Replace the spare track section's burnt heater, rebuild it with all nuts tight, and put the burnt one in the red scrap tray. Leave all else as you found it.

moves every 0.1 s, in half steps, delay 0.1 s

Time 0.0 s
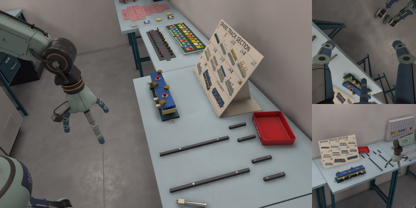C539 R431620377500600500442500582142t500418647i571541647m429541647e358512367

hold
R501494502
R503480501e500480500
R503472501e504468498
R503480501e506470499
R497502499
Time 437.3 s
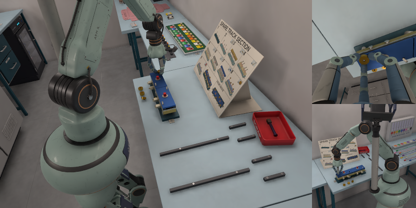C539 R485647497500600500435500424023t500481647i518510647m485509647e457525442

R500500500500548500500t500509496i489494495m507495495
R500500500500576500500t500514494i483491492m513492492
R500500500500602500500m513491492
R500500500500612500500t500513494i485491492m513491492
R500500500500614500500t500515493i484490491m515489491
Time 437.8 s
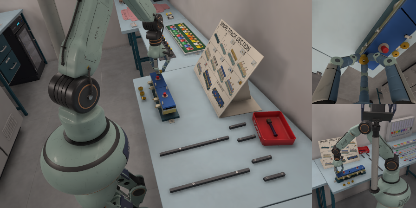C539 R485647497500600500401500490019t500482647i515509646m486509646e457525442

R500500500500614500500t500516492i482489489m517488489
R499500498500612500500t500517492i481488489
R499500498500612500500
R499500498500616500500i482488489m517487489
R497500499500612500500
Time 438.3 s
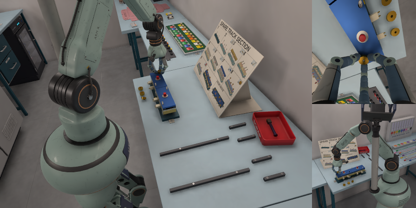C539 R485648497500600500444500583018t500482646i514509646m486509646e457525442

R497500499500614500500
R497500499500614500500
R497500499500612500500
R497500499501612502500
R497500499501612502500i484487489m518487488
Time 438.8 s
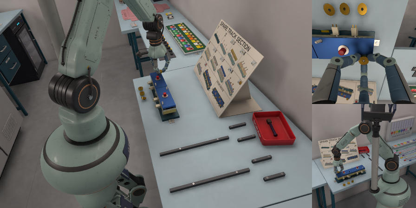C539 R485648497500600500546500589018t500482646i514510646m485509646e457525442

R497500499500614500500
R497500499500612500500
R496500500500612500500
R496500502500612500500
R496500502500614500500
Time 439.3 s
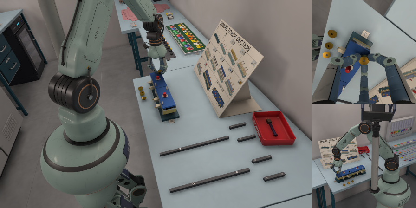C539 R485648497500600500600500501018t500483646i514510646m486509646e457525442

R498500501500614500500
R498500501500612500500
R498500501500616500500
R498500501500614500500i483486489m517485488
R499500503500614500500
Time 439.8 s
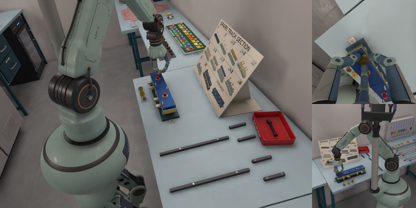C539 R485648497500600500548500412018t500483646i515509646m486509646e457525442

R499500503500614500500
R499500503500604500500
R498500501500566500500
hold
hold
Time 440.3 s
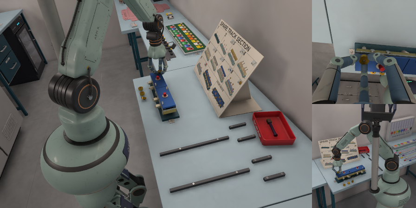C539 R485648497500600500478500403018t500482647i515509646m486509646e457525442

Rt500515493i485488491m514486490
R499500503500498500500t500512494i487490493m512490492
R499500503500488500500t500504498i496496498m504496498
R501500502500470500500t500499500i501500500m499501500
R501500502500432500500t500497500i503501500m497502500
R501500502500400500500t500496500i504501500m496502500
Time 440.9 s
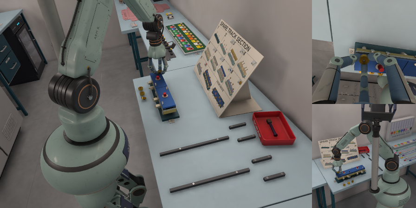C539 R485648497500600500495500400022t500481647i517511647m485510646e457525442

R500500500500386500500
R500500500500386500500t500498500
R500500500500386500500t500499500
R500500500500384500500m499500500
R500500500500386500500m499500500
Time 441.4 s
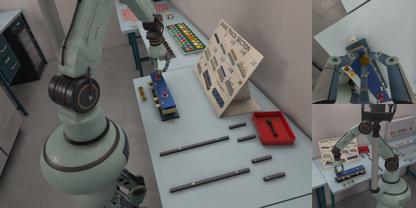C539 R485648497500600500586500448029t500477647i520511647m481511646e457525442

R500500500500384500500m499500500
R500500500501384502500
R500500500501384502500
R500500500500384500500m499500500
R500500500500384500500
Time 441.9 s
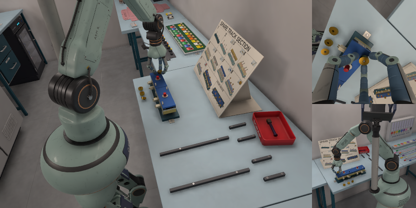C539 R485648497500600500585500552030t500477647i520511647m480511646e457525442

R500500500500382500500
R500500500500386500500
R500500500500386500500
R500500500500384500500
R500500500500384500500
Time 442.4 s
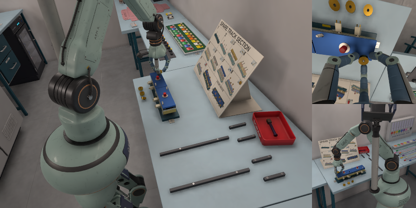C539 R485648497500600500492500600030t500477647i520511647m480511646e457525442

R500500500500384500500
R500500500500382500500
R500500500500384500500
R501500502500384500500
R501500502500386500500
